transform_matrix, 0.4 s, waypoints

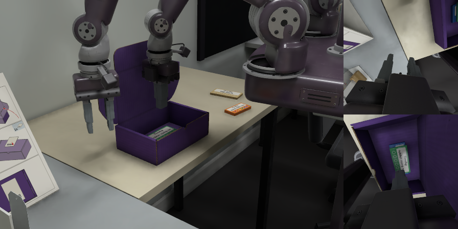R 385 126 120, -1 -1 -100, 98 -18 -1, 0. L 399 375 152, 0 0 -100, -67 -74 0, 36. Base. Camera -163 1014 543, 46 -79 -40, -87 -50 -1
right matrix: 0.177 0.984 -0.008 0.385 0.984 -0.177 -0.012 0.126 -0.014 -0.006 -1.000 0.120; gripper: 0.000
left matrix: 0.743 -0.669 -0.002 0.399 -0.669 -0.743 0.004 0.375 -0.004 -0.001 -1.000 0.152; gripper: 0.036
base: 0.000 0.000 0.000

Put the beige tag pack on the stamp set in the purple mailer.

right matrix: 0.177 0.984 -0.008 0.381 0.984 -0.177 -0.010 0.104 -0.012 -0.006 -1.000 0.121; gripper: 0.017
left matrix: 0.743 -0.669 -0.003 0.399 -0.669 -0.743 0.004 0.376 -0.005 -0.001 -1.000 0.152
